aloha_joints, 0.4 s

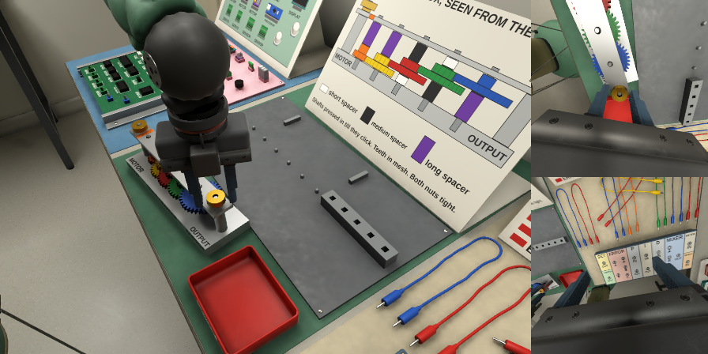R joints 135 67 -109 103 -68 108 -144, 659 -479 282, 0 0 -100, 0 -100 0, 110. L joints 137 17 -119 122 126 -60 152, 531 -74 94, 0 0 -100, 93 -37 0, 37. Torso joints 482. Camera 421 -437 485, 34 63 -70, 86 -51 -4
[2.384, 0.298, -2.075, 2.137, 2.191, -1.045, 2.655, 0.34, 2.358, 1.169, -1.907, 1.796, -1.193, 1.884, -2.506, 1.00, 0.482]

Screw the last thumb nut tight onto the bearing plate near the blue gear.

[2.383, 0.296, -2.074, 2.136, 2.192, -1.046, 2.655, 0.00, 2.358, 1.169, -1.906, 1.796, -1.193, 1.884, -2.506, 1.00, 0.482]
